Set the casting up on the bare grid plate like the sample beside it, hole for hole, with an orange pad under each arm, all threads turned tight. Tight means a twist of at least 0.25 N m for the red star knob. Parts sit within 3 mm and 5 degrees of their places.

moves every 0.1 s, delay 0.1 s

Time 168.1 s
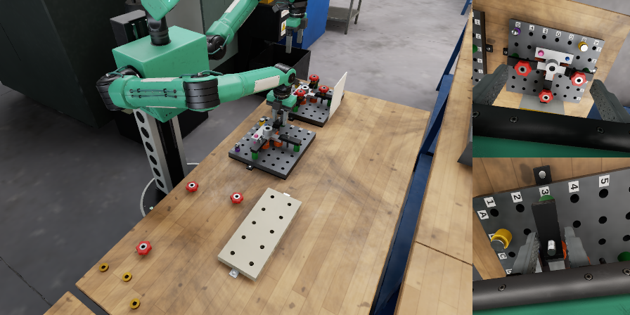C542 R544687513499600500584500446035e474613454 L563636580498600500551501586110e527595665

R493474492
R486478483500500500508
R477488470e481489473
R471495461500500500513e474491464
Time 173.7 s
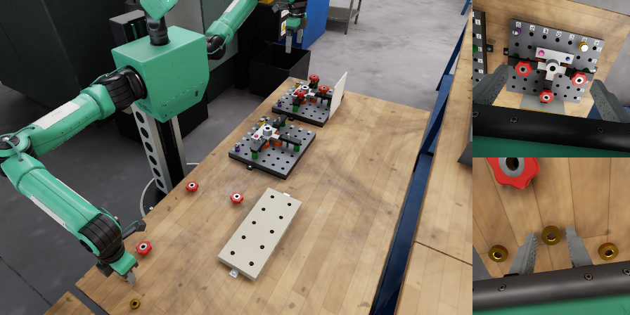C542 R420703355499600501584501446039e346632409 L563636580499600500551501586110e527595665

hold
hold
R500499501499500500461
hold
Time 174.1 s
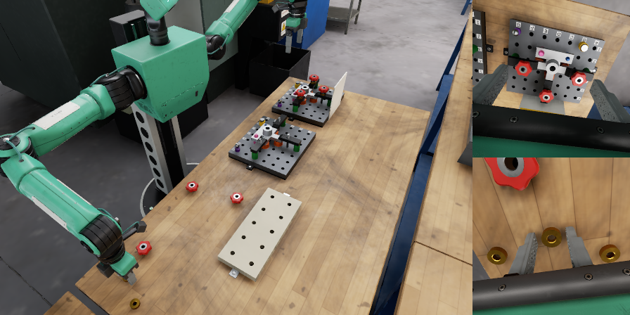C542 R420704355499600500584501446039e346632409 L563636580499600500551501586110e527595665

hold
hold
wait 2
R500485502
R502470504
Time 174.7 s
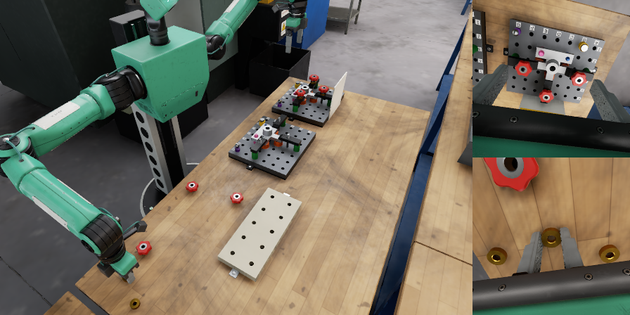C542 R420704355499600500584501446025e346631409 L563636580499600500551501586110e527595665

R508460512
R514456521e503487500
R521460530
R526467536
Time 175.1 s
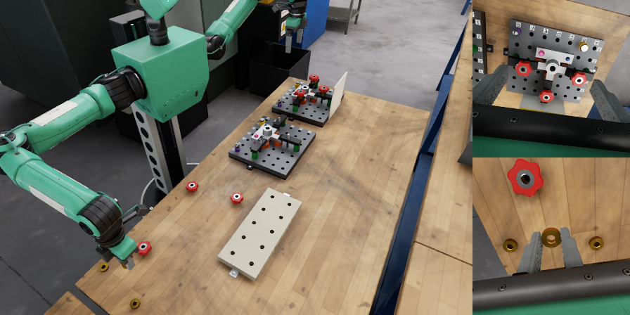C542 R425686361499600499584500445025e346627409 L563636580499600500551501586110e527595665

R529476540501500500500
R531482541
R532488543
R532491544e522488494
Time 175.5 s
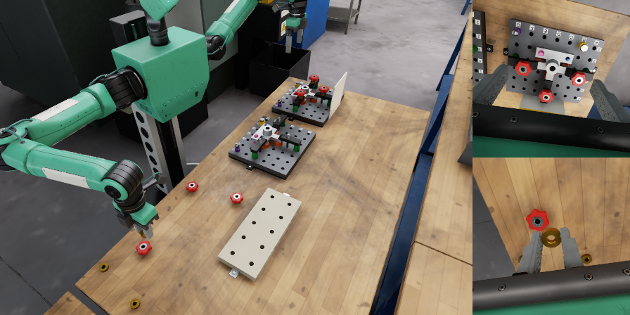C542 R439677378499600500584500445025e352624407 L563636580499600500551501586110e527595665

R532493543e524487494
R532495543e527488494
R532498544e530490494
R532499544e533489495
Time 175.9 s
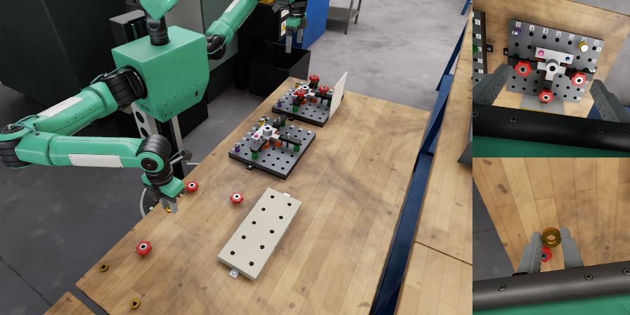C542 R454675396499600500584500445025e364618404 L563636580499600500551501586110e527595665

R532499544e536489496
R532499544e539488498
R532499543e541489499
R533499544e544489501
